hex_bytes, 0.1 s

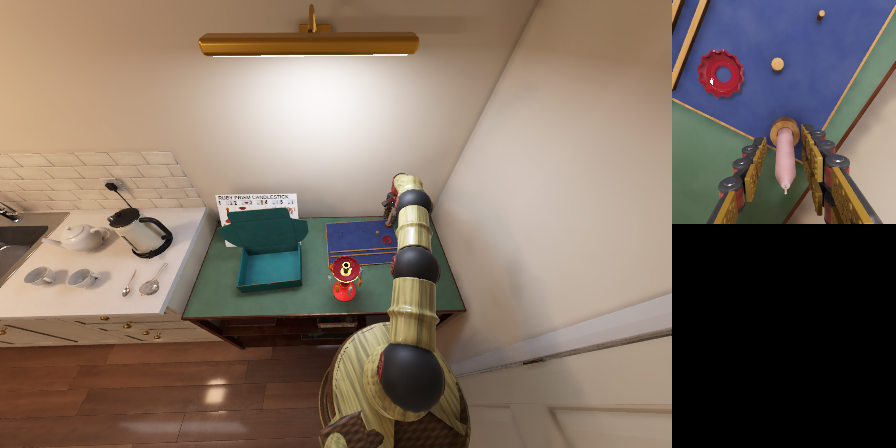R 315 1000 836, -1 100 -1, -57 0 82, 39. Base. Camera 1080, 0 78 62, 100 0 0

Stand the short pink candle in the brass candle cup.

8057FC819800800800B32800800800
